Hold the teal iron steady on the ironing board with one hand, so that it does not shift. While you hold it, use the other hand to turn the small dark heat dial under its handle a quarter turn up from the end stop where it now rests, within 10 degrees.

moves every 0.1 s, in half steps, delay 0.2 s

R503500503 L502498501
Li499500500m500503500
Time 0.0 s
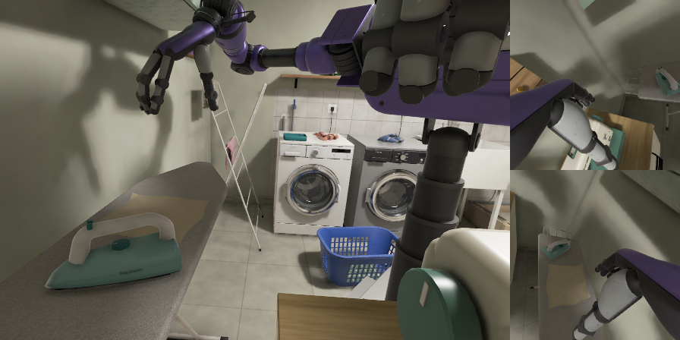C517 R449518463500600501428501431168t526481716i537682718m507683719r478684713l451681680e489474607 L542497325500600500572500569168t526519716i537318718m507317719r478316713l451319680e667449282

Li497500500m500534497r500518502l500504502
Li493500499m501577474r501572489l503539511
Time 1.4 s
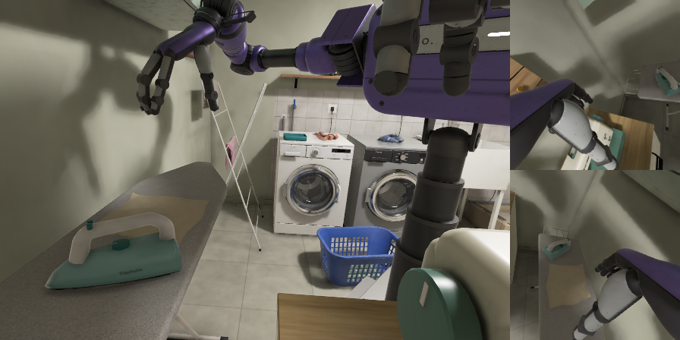C517 R449518463500600501428501431168t526481716i537682718m507682719r478684713l451681680e489474607 L542497325500600500572500569121t526519716i526318717m511424630r483430616l463432605e667449282

Ri491500499m503405428r503394443l511403488
Rm504435421r505414413l513397438
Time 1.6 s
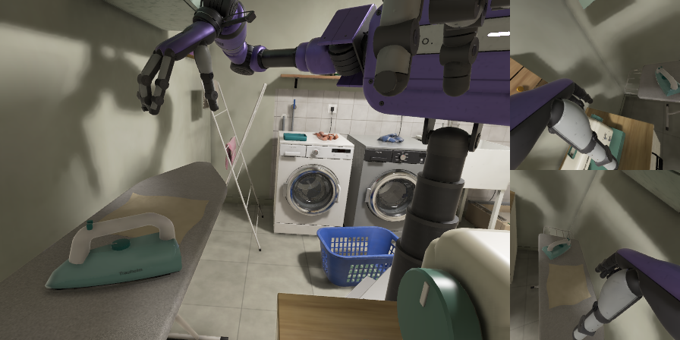C517 R449518463500600501428501431154t526482716i533682718m507641712r478654713l452667686e489474607 L542497325500600500572500569121t526519716i526318717m511424630r483430616l462431604e667449282

Rm503477446r504459426l507439419
Rl502486440
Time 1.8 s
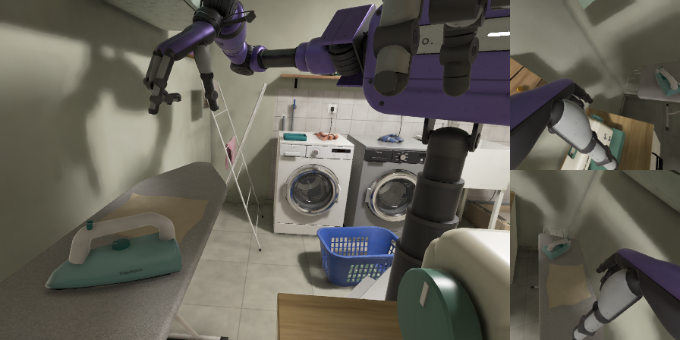C517 R449518463501600501428501431123t526481716i527682717m510580652r481576658l461581667e489474607 L542497325500600500572500569121t526519716i526318717m511424630r483430616l462431604e667449282

Rm500499494l500502480
Rr500500496l501500496
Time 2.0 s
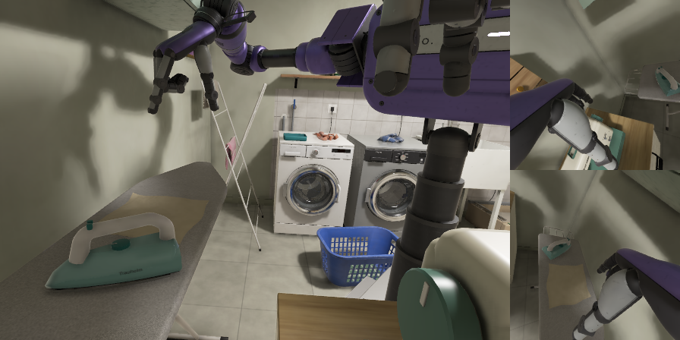C517 R449518463500600501428501431122t526481716i527682717m511576632r483569624l463566612e489474607 L542497325500600500572500569121t526519716i526318717m511424630r483430616l462431604e667449282

Rr500500496l501501497
Rr500500496l501501497
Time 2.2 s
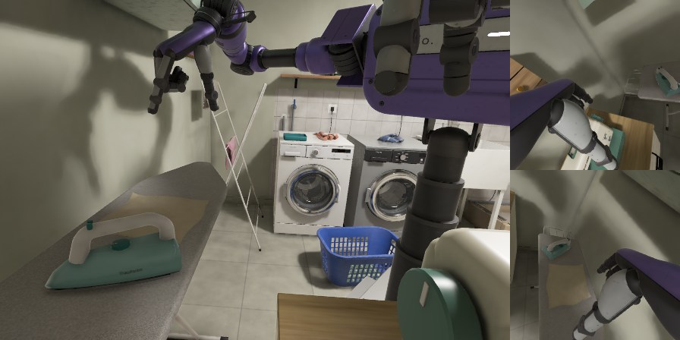C517 R449518463500600501428501431122t526481716i526682717m511576630r483569623l463567609e489474607 L542497325500600500572500569121t526519716i526318717m511424630r483430616l462431604e667449282

Rr500500496l500501498
R502500501500498500500t500507501i500485502r500502496l500501498 L499500506498502500500t500493501i500515502
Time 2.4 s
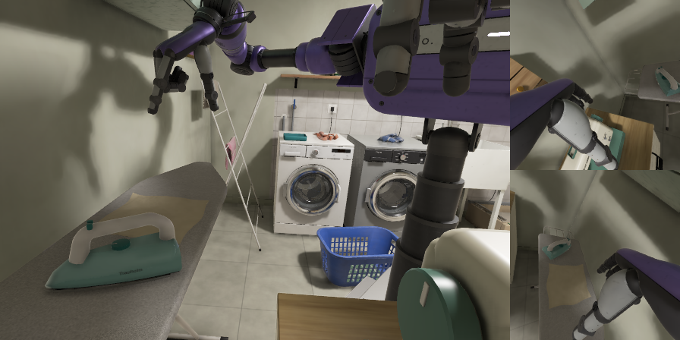C517 R449518463500600501428501431122t526481716i526682717m511576630r483569620l463567606e489474607 L542497325500600500572500569121t526519716i526318717m511424630r483430616l462431604e667449282

R506506492500494500500t500512501i500481502 L495506512494506501500t500488501i500519502
R509518479499488502500t500512501i500484501 L485514522490512502500t500488501i500517501
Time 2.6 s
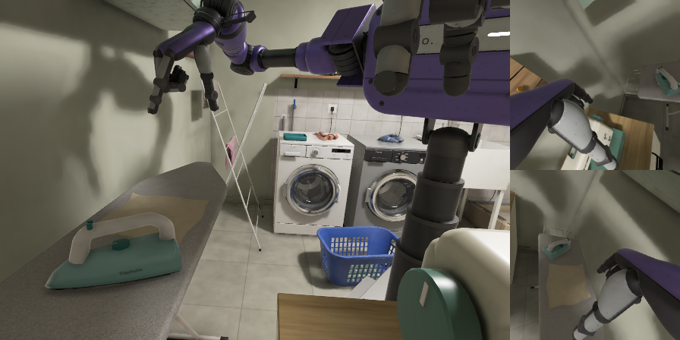C517 R449518463501600501428501430118t526483717i526678718m511576630r483569617l463568605e489475607 L542497325500600500573500569118t526517717i526322718m511424630r483430616l462431604e667449282

R516534463499480504500t500513500i500488500 L471526536482520504500t500487500i500513500
R521542452499474504500t500513500i500487500 L462534546476526504500t500487500i500513500
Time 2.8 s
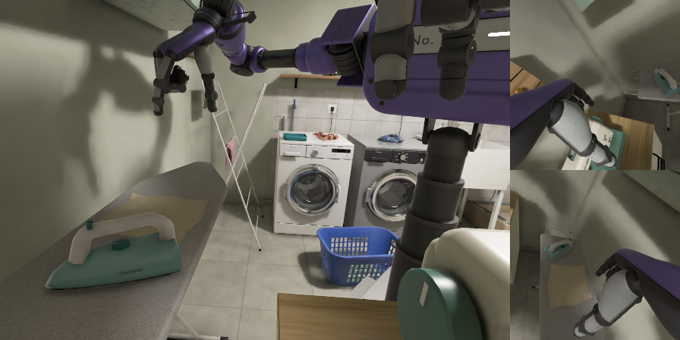C517 R450520461500600501431501427101t526493717i527664719m511576630r483570616l463569604e488477605 L540499326499600496575503566101t527507717i526337719m511424630r483430616l462431604e665450282

R523546447499472502500t500513500i500487500 L459536551474528504500t500487500i500513500
R521542448497472503500t500513500i500488500 L461536550477528506500t500487500i500513500e462518513
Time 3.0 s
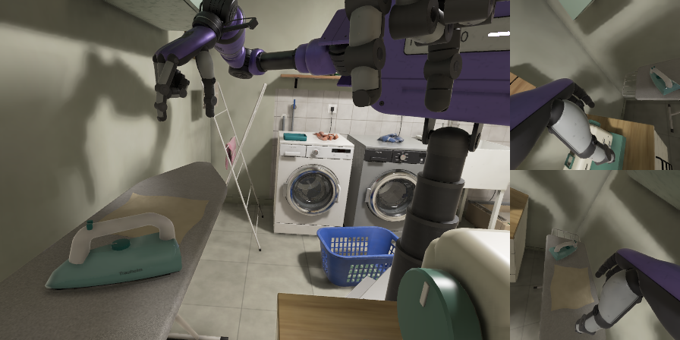C517 R452524456499600501438500421089t527501718i527656719m511576630r483571616l463569604e486482602 L536502330498599488581509558088t527499718i526345719m511424630r483430616l462431604e661450284

R522540445495472503500t500512500i500488500 L462536550477528507500t500488500i500513500e468516512
R518536446495472505500t500512500i500488500 L464536548477528507500t500488500i500512500
